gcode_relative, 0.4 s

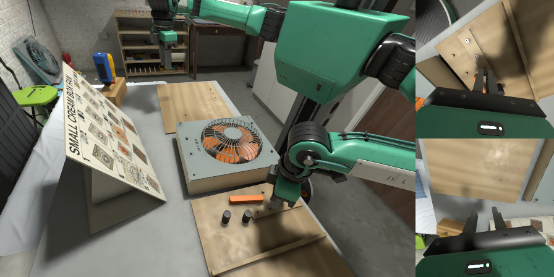R 559 -339 1014, 0 0 -100, 3 100 0, 35. L 552 254 856, 0 0 -100, 85 53 0, 8. Base. Camera 882 344 1302, -48 -57 -66, -81 59 8

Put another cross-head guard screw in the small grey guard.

T2 G91 G1 X32.3 Y-39.2 Z48.4 A0.0 B0.0 C0.0 S0.0
